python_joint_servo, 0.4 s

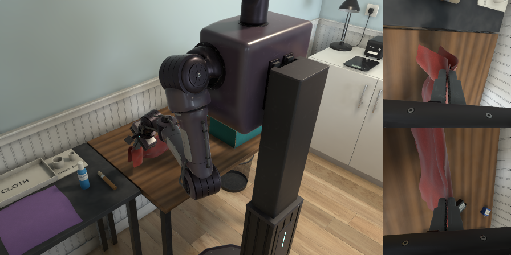R joints 10 36 -54 109 2 -66 148, 463 -102 905, 56 1 -83, 82 3 56, 2. L joints -18 3 -19 111 28 -57 -98, 456 150 905, 56 1 -83, 83 2 56, 3. Torso joints 870. Base. Camera -505 721 1720, 62 -56 -55, -67 -74 0
right.servo_j([0.175, 0.625, -0.940, 1.901, 0.032, -1.149, 2.585])
right.gripper.move(0.002)
left.servo_j([-0.320, 0.045, -0.340, 1.946, 0.485, -1.000, -1.717])
left.gripper.move(0.003)
torso.move(0.870)
base.move(0.000, 0.000, 0.000)

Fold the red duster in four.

right.servo_j([0.176, 0.624, -0.941, 1.901, 0.034, -1.150, 2.584])
right.gripper.move(0.000)
left.servo_j([-0.319, 0.045, -0.339, 1.945, 0.482, -1.000, -1.716])
left.gripper.move(0.006)
